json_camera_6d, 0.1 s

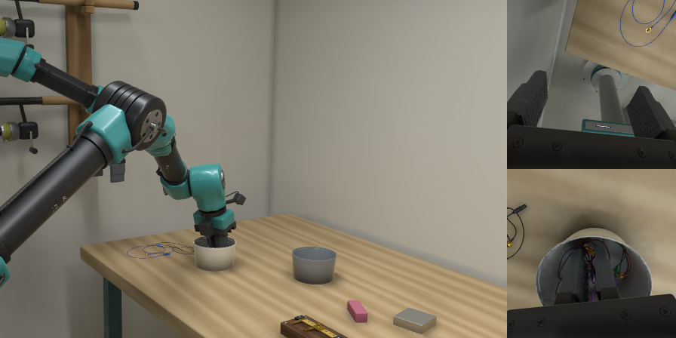R -91 202 1576, 11 91 40, 86 11 -50, 12. L -402 16 1658, -3 98 17, 72 14 -68, 94. Camera 521, 3 -98 -17
{"right": {"position": [-0.091, 0.202, 1.576], "rotation": [0.495, -0.401, 0.771, 0.861, 0.111, -0.496], "gripper": 0.012}, "left": {"position": [-0.402, 0.016, 1.658], "rotation": [0.695, -0.107, 0.711, 0.719, 0.140, -0.681], "gripper": 0.094}}

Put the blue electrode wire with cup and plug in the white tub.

{"right": {"position": [-0.091, 0.186, 1.573], "rotation": [0.495, -0.401, 0.771, 0.861, 0.111, -0.496], "gripper": 0.012}, "left": {"position": [-0.391, 0.027, 1.656], "rotation": [0.720, -0.117, 0.684, 0.694, 0.137, -0.707], "gripper": 0.057}}
